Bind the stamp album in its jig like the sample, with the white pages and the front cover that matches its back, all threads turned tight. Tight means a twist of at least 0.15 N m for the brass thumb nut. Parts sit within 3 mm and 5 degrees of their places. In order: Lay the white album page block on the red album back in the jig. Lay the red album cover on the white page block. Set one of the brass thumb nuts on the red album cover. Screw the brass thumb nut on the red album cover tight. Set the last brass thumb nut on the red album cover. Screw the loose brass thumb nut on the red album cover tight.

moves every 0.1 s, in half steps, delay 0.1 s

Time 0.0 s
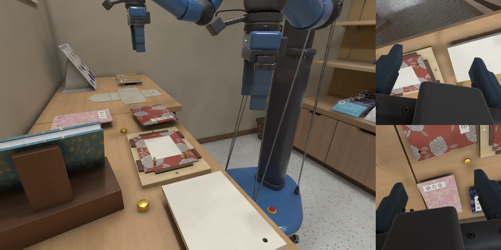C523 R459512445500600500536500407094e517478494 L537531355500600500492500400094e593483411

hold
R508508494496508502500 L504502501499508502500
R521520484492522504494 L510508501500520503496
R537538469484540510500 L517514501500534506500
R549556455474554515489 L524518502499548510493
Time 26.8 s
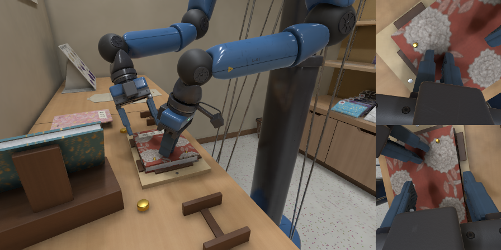C523 R475558376537586465410522462066e509491451 L489569366469594513538499592014e582493379

L502466500
L500466500
L500478500
hold
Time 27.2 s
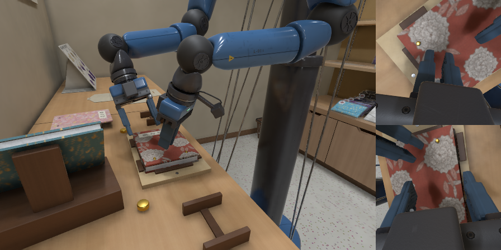C523 R475558376537586465410522462066e509491451 L489563366469594513538500593014e583492379

hold
hold
L499512504
L498522508500500502500
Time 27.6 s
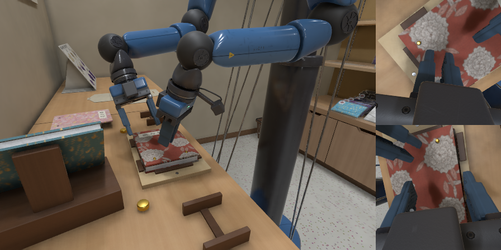C523 R475558376537586465410522462066e509491451 L489562366469594513538500593014e583492379

L499516506
hold
hold
hold
L500512500
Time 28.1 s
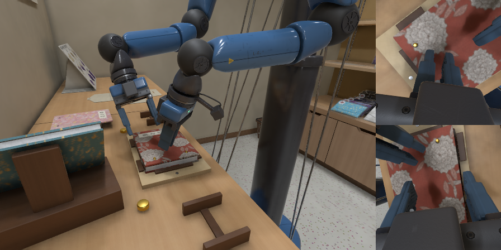C523 R475558376537586465410522462066e509491451 L489565367468594513538500592014e583492378

L500526500
L500524500
L500514500
L500506498
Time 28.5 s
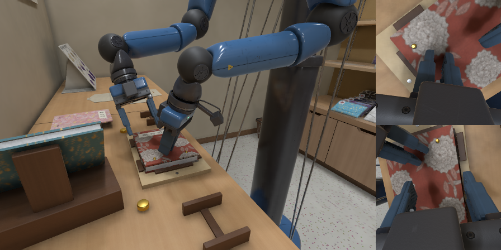C523 R475558376537586465410522462066e509491451 L488569367468594513538500593014e582493378

L501500496
L501500496
L501496496
L500484498
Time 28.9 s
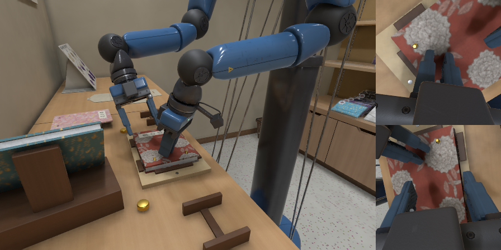C523 R475558376537586465410522462066e509491451 L489570366468594513538500593014e582493379

L500472500
L500466500
L500466500
L500480500
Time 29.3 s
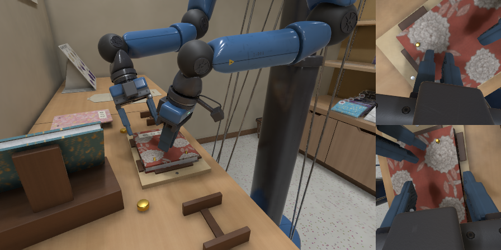C523 R475558376537586465410522462066e509491451 L489564366468594513538500593014e583493379

hold
hold
R499492506 L495500483499496494504
R500484512 L492502462498492489510
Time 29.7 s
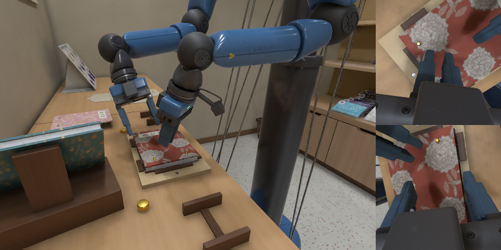C523 R475558376537586465410522462066e509491451 L489562366468594513538500593014e583492379

R496476520 L486504438497488483500
R494468527 L484508419494486478518
R494462531 L481508404493482474500
R496460532 L480508400493480472507
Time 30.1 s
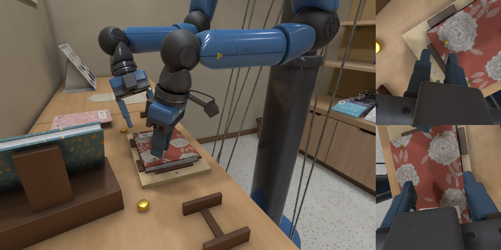C523 R474553380536586465410522462066e511492455 L486563353479597509530498595030e572496379

R496464530 L481506406493482476500
R497470524 L484504419492484480500
R496478518 L490502441493488484500
R500486512 L494502462494492489500
